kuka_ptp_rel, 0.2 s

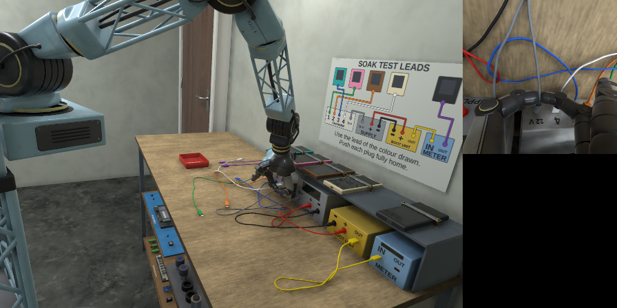R joints 58 62 38 100 -54 26 -64, 698 -318 35, 23 9 -97, 27 95 15, 0, tips 0 -13 158, 30 112 168, 0 9 161, -30 114 166. Torso joints 620. Base. Camera -140 -821 489, 71 63 -32, 68 -73 7

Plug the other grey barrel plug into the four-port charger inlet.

PTP_REL {A1 -0.07, A2 0.25, A3 0.16, A4 -0.54, A5 0.20, A6 0.38, A7 -0.29}
SET_index({index_x 0.0, index_y -1.8, index_z 1.5})
SET_ring({ring_x 0.0, ring_y -4.5, ring_z 3.2})
